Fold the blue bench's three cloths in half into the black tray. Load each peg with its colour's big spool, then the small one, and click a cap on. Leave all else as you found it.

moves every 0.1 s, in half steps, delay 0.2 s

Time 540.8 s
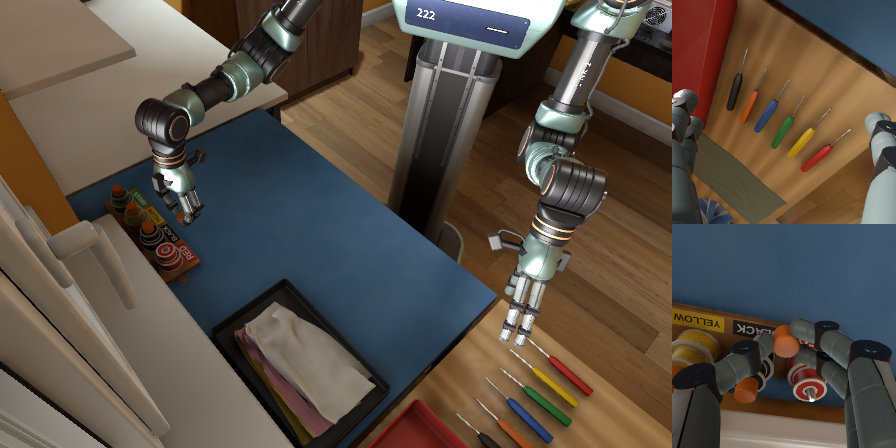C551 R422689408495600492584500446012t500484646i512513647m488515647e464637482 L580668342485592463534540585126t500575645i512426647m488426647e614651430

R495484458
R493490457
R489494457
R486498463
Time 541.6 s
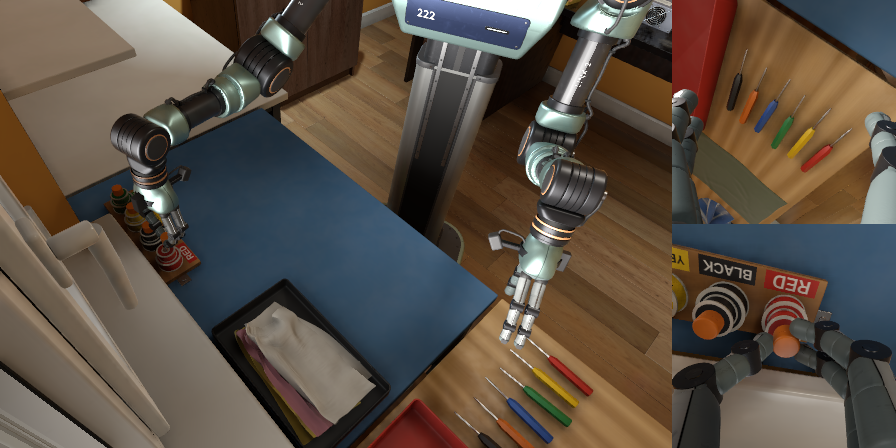C551 R418685391495600492584500446012t500484646i512513647m488515647e466630461 L580668342485592463534540585126t500575645i512426647m488426647e615651430

Ri500495498m500492497
R502498502
hold
hold
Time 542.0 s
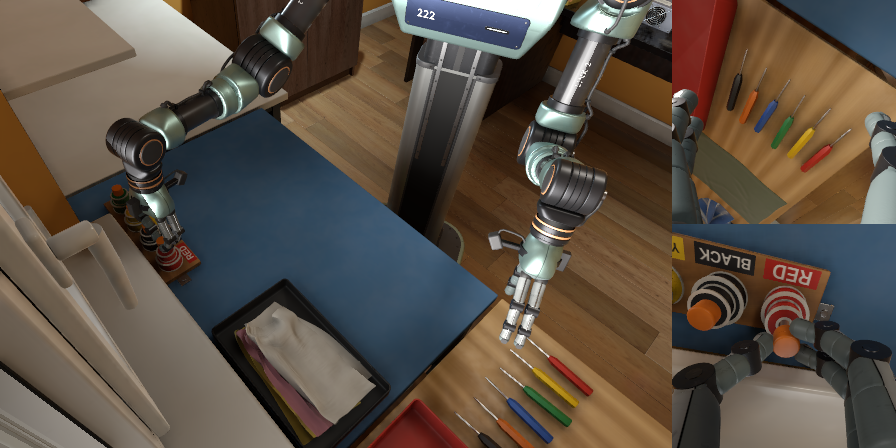C551 R417686389495600492584500447012t500484646i512513647m488515647e466629459 L580668342485591463534540585126t500575645i512426647m488426647e615651430

R502498502
R502500504
R502502504
R502502502502500502500
R502502502
R502502500
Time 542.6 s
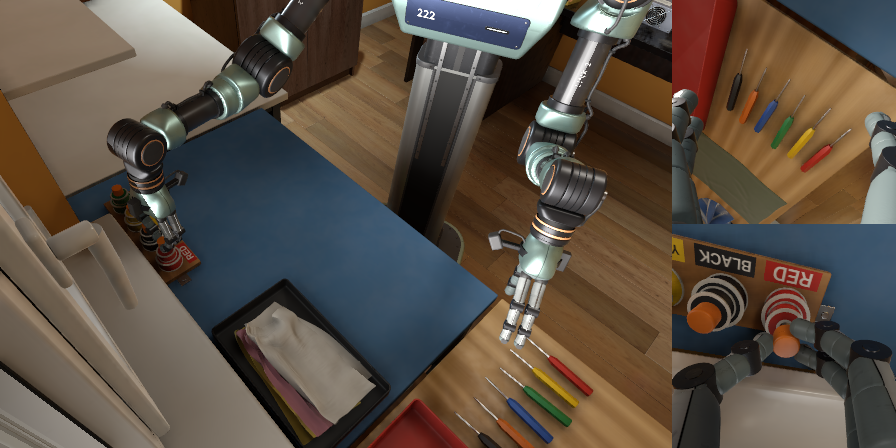C551 R417686390495600492584500446012t500484646i512513647m488515647e466629460 L580668342485592463534540585126t500575645i512426647m488426647e615651430

R502504502
R502502502
R502504502
hold
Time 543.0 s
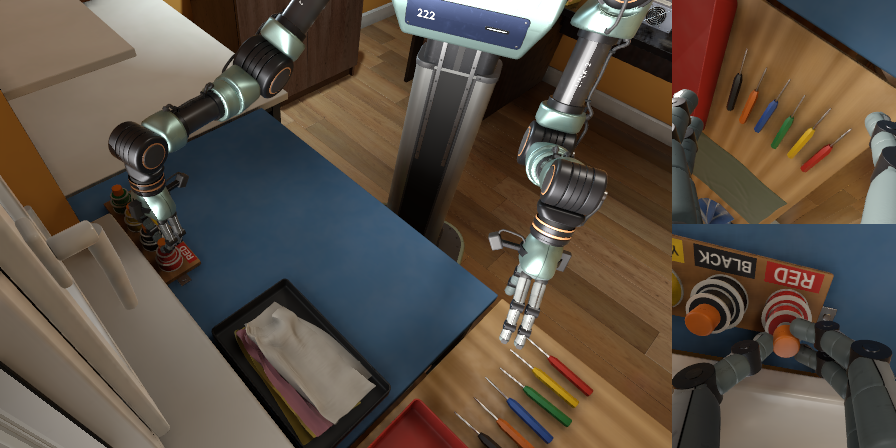C551 R417688390494600493584501446012t500484646i512513647m488515647e466629459 L580668342485592463534540585126t500575645i512426647m488426647e615651430

R502502502
R502502502
hold
hold
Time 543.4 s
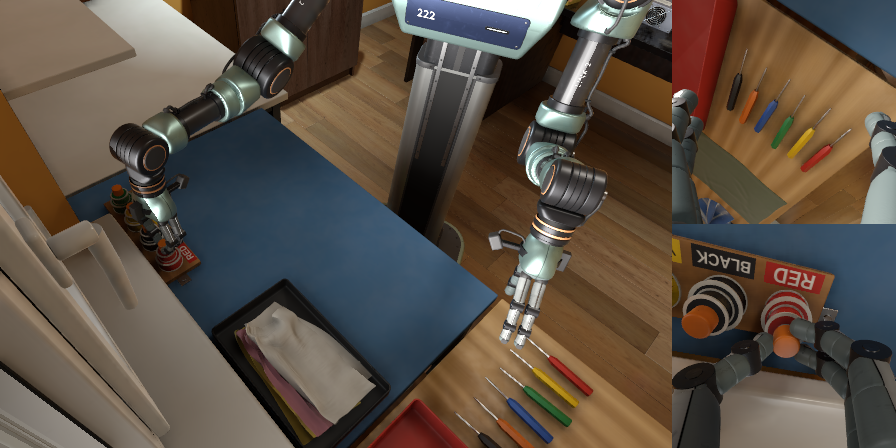C551 R417689389494600493584501446012t500484646i512513647m488515647e466629459 L580668342485592463534540585126t500575645i512426647m488426647e615651430

hold
R502498502t500512495i500491497m500488495
R502500502t500514494i500490496m500487494
R502502502t500515494m500486494
R502502502
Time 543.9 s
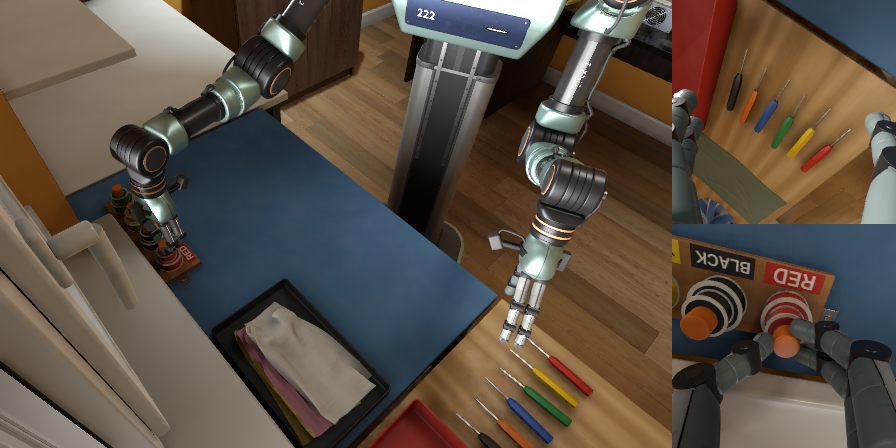C551 R417689390494600493584501446012t500484645i512513647m488515647e466629459 L580668342485592463534540585126t500575645i512426647m488426647e615651430

R502502502
R502504502
R502506502t500517493i500489496m500485494
R502508502t500519491i500488495m500484493
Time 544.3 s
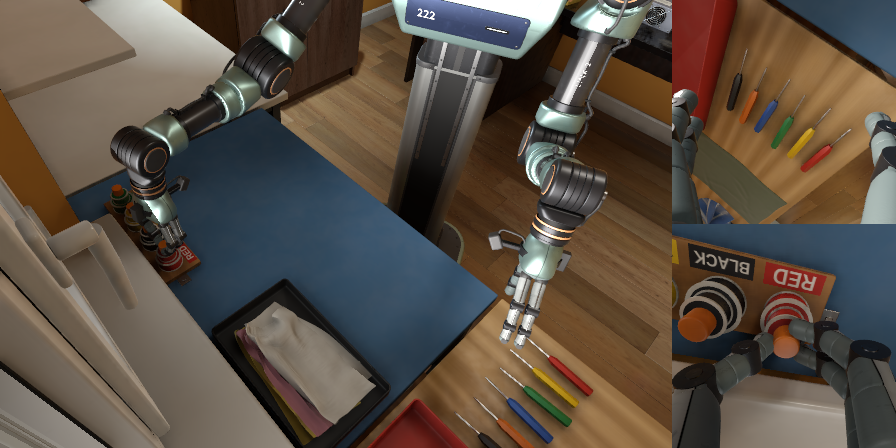C551 R417690389494600493584501446011t500485645i512512646m488514646e466629459 L580668342485591463534540585126t500575645i512426647m488426647e615651430

R502510502t500521490i500486494m500482492
R502510502
R502512502
hold
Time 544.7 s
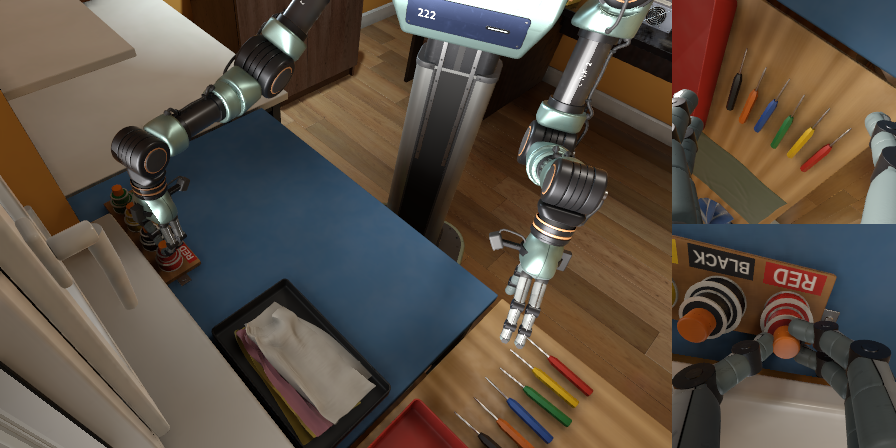C551 R417690389494600493584501446011t500485645i512512646m488514646e466629458 L580668342485591463534540585126t500575645i512426647m488426647e615651430

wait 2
R502508504
R502506504
R502504504
R502502504
R502500502
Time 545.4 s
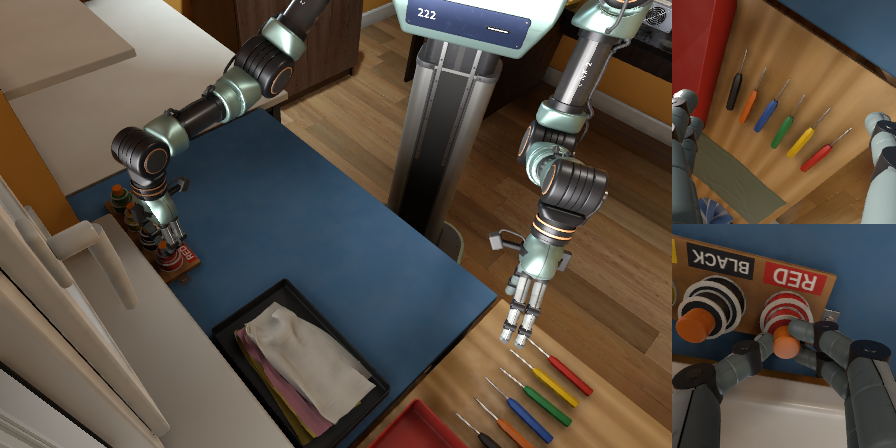C551 R417690389494600493584501446010t500485645i512511646m488514646e466629458 L580668342485591463534540585126t500575645i512426647m488426647e615651430

R502498502
R502496502
Rt500518492i500489496m500484493
R502494502t500514494i500492497m500487495
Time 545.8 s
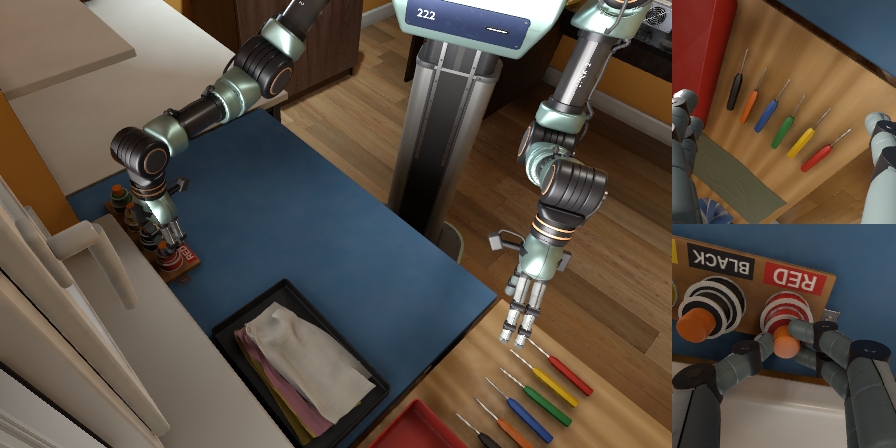C551 R417690389494600493584501446010t500485645i512511646m488514646e466629458 L580668342485591463534540585126t500575645i512426647m488426647e615651430

hold
Rt500515493i500490496m500486494
Rt500514494i500491497
Rt500515494m500485494
Rt500512495i500492497m500488495
Rt500504499i500497499m500496499
Rt500499500i500501500m500501500
Rt500498500i500502500m500502500
Rt500497500i500503500m500503500
Rt500496499i500504499m500504499
Rt500489500i500515500m500513500
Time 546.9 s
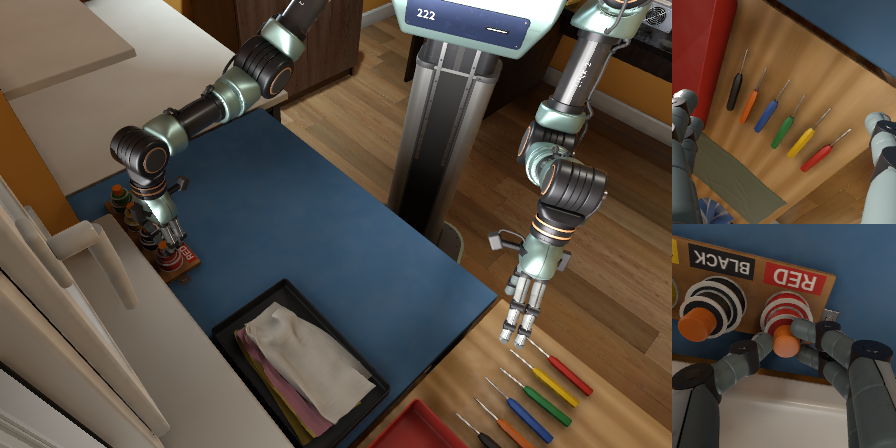C551 R417690389494600493584501446015t500483646i512514647m488517647e466629459 L580668342485591463534540585126t500575645i512426647m488426647e615651430

Ri500513500m500510500
hold
hold
hold
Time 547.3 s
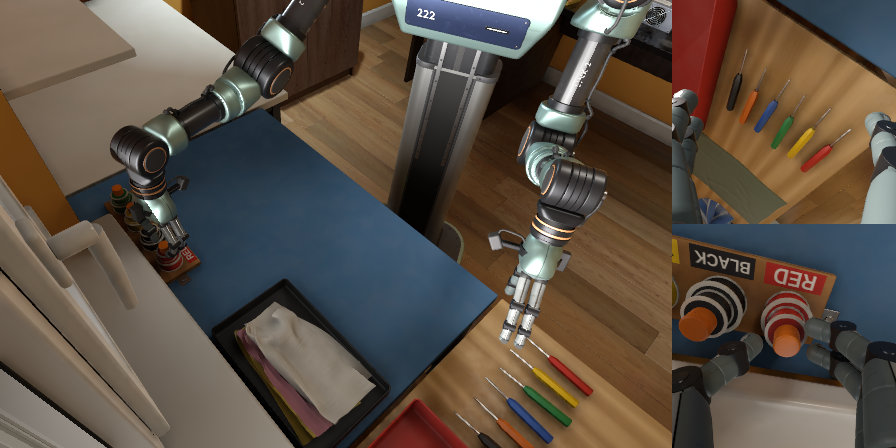C551 R417690390494600493584501446036t500473646i512526647m488527646e466629459 L580668342485592463534540585126t500575645i512426647m488426647e615651430

Rt500499500
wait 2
R502494502t500492500i500508500m500508500
R502488502t500484500i500516500m500516500
R504480504t500476500i500524500m500524500
R504474504t500474500i500527500m500527500
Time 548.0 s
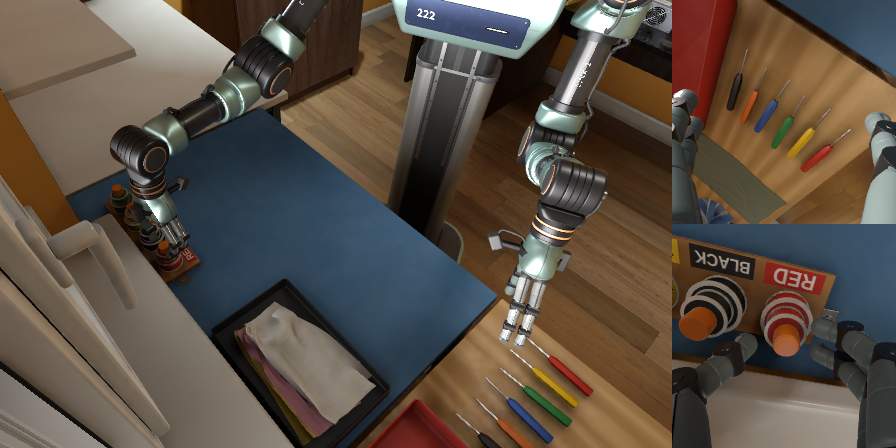C551 R417689389494600493584501447046t500468646i512531647m488531647e466629459 L580668342485592463534540585126t500575645i512426647m488426647e615651430

R506472504t500473500i500527500m500527500
R510474507498502500500t500479500i500520500m500520500
R519478515496504502500i500513500m500513500
R531480524496504502500t500493499i500508499m500508499
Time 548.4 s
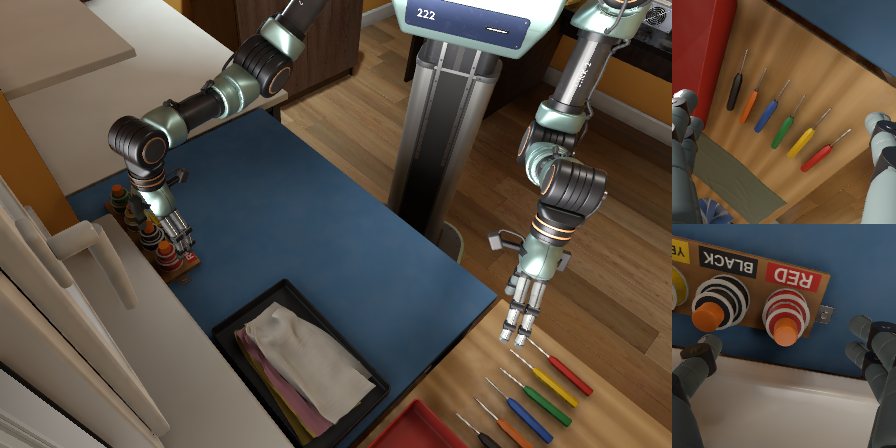C551 R418684390494600493584501446109t500436646i512562647m488562647e466630460 L580668342485592463534540585126t500575645i512426647m488426647e615651430

R544480533494506504500t500495499
R550482539490506503500t500497500
R549484543490504505500t500498500
R546486541492504505500i500501500m500501500
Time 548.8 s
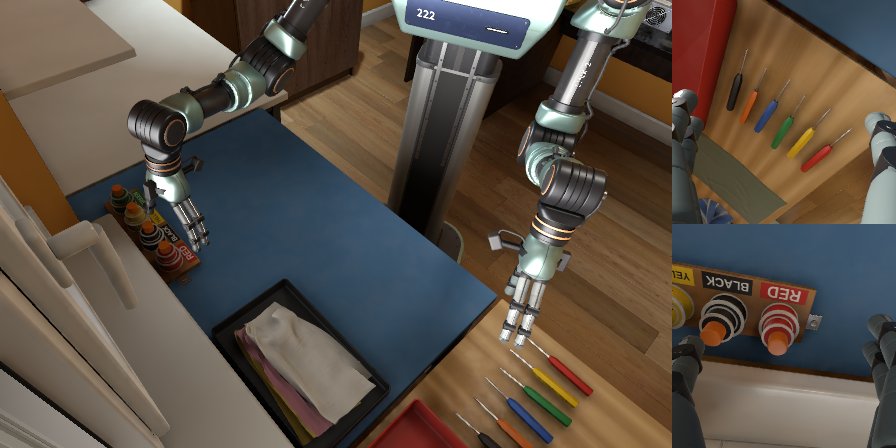C551 R425680395491599489582501443126t500425645i512573647m488573647e467635469 L580668342485592463534540585126t500575645i512426647m488426647e615651430

R544488539492504503500
R544490541492502503500
R543490543492502505500
R545490545492502507500
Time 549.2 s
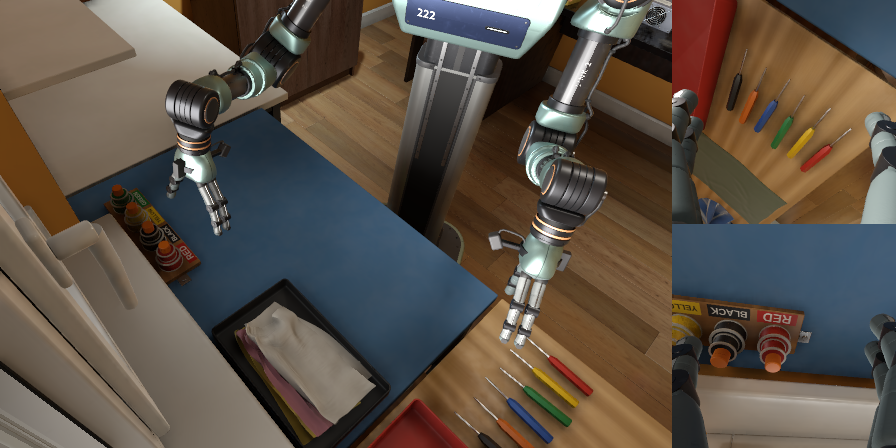C551 R434678404487598482581500441126t500424646i512574646m488574646e469640485 L580668342485592463534540585126t500575645i512426647m488426647e615651430

R545490547490502507500
R547492549490502505500
R549492551490500507500
R549494551490500507500
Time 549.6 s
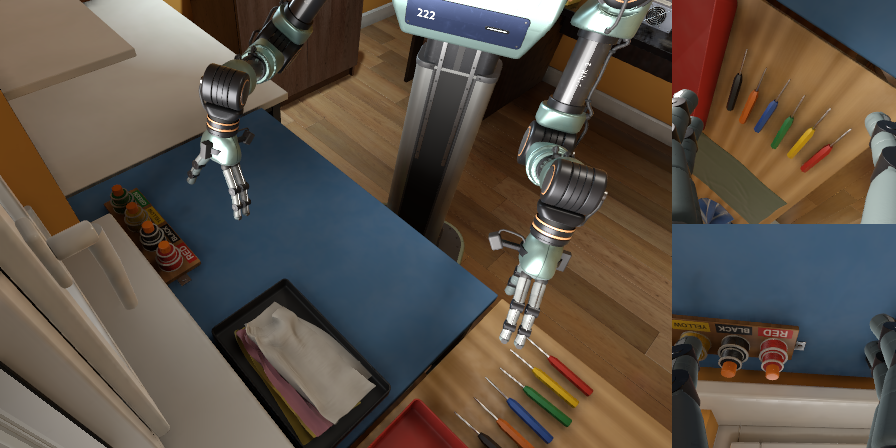C551 R443676413481595475580500439126t500424646i512574646m488574646e470641501 L580668342485592463534540585126t500575645i512426647m488426647e615651430

R551496553490500507500
R549496553490502507500
R538496540492500507500
R522498525496500506500
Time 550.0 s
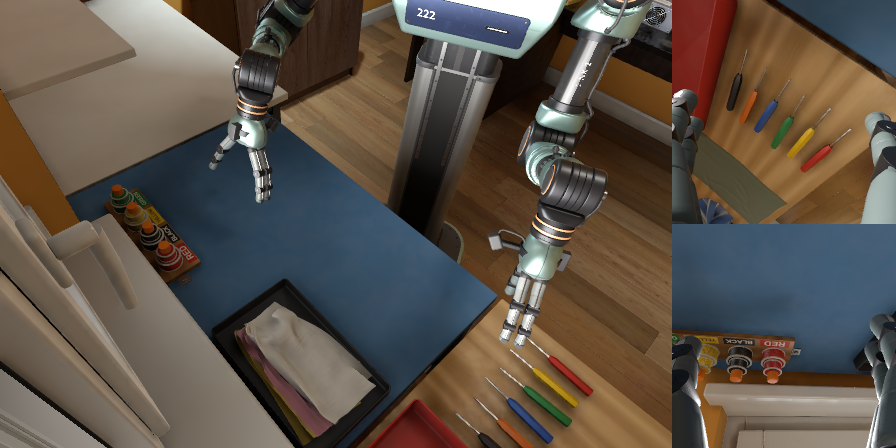C551 R454675424476592468579500439126t500424646i512574646m488574646e470637519 L580668342485592463534540585126t500575645i512426647m488426647e615651430

R511498513
hold
R500498500
hold
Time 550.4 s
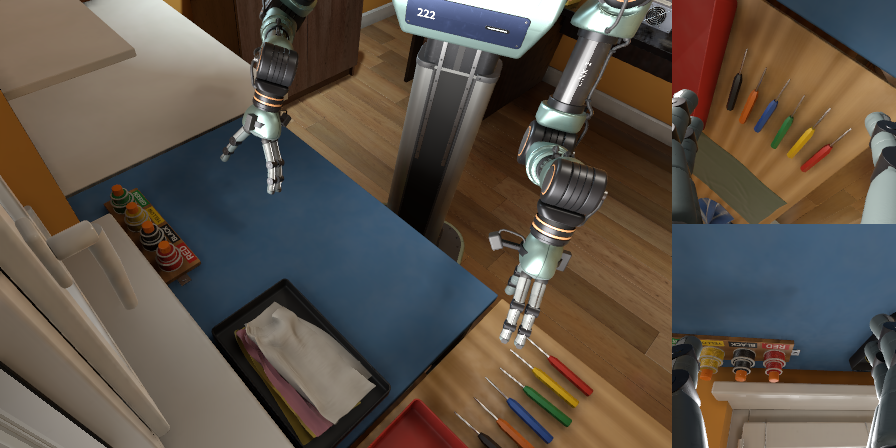C551 R458675429473590465579500439126t500424646i512574646m488574646e472634528 L580668342485592463534540585126t500575645i512426647m488426647e615651430

hold
R502498502
hold
hold
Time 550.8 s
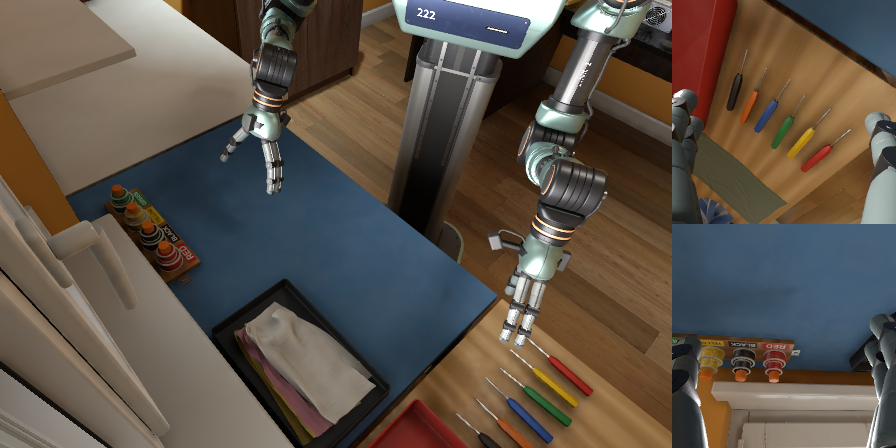C551 R458675429473590465579500439126t500424646i512574646m488574646e472634528 L580668342485591463534540585126t500575645i512426647m488426647e614651430

hold
hold
hold
hold
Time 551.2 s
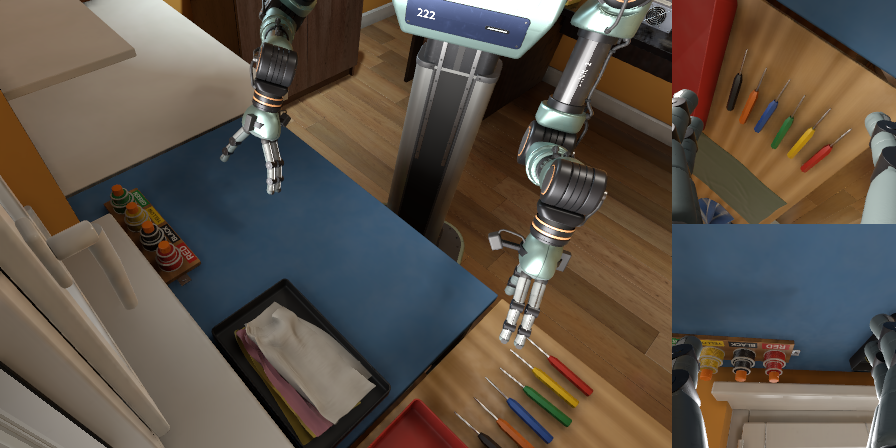C551 R458675429473590465579500439126t500424646i512574646m488574646e472634528 L580668342485592463534540585126t500575645i512426647m488426647e614651430

hold
hold
hold
hold
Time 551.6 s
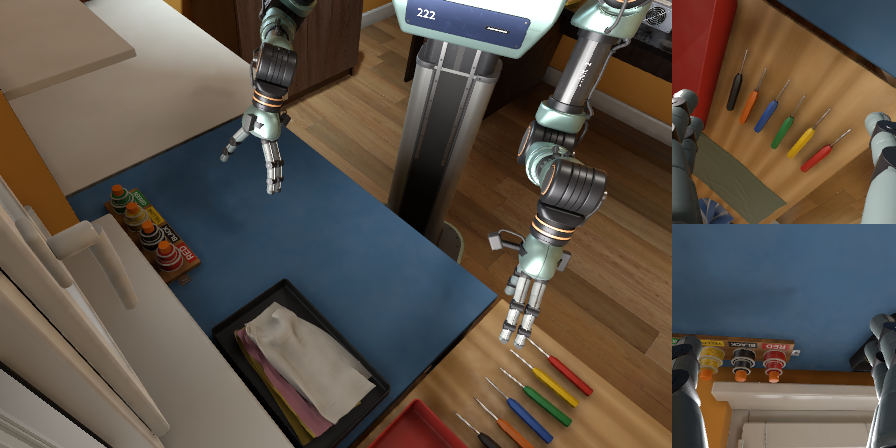C551 R458675429473590465579500439126t500424646i512574646m488574646e472634528 L580668342485592463534540585126t500575645i512426647m488426647e614651430

done
